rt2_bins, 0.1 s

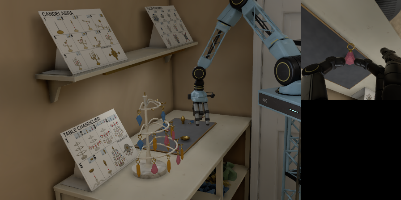R 338 -475 136, 7 4 -100, 16 99 5, 22, tips 0 -27 158, 30 94 176, 0 19 161, -30 96 176. Base. Camera 1190 1319 788, -29 -92 -26, -95 31 -5

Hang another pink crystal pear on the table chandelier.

0 135 146 134 129 133 141 242 128 128 128 128 128 128 128 128 128 128 128 128 128 128 128
